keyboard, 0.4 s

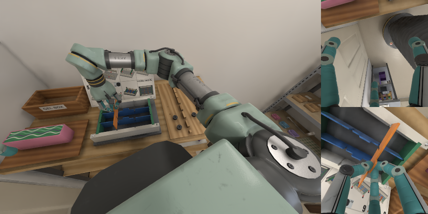R -230 403 330, 3 100 1, -98 3 -18, 1, tips 0 -11 146, 6 3 146, -6 3 145. L -402 241 35, 0 100 0, 88 0 47, 142, tips 0 82 147, 71 -41 147, -71 -41 147. Base. Head -28 50. Camera 540, 0 77 64, 100 0 0

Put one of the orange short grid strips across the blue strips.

R> d1 f4 w1 x1 thumb 1 1 0 index 1 0 1
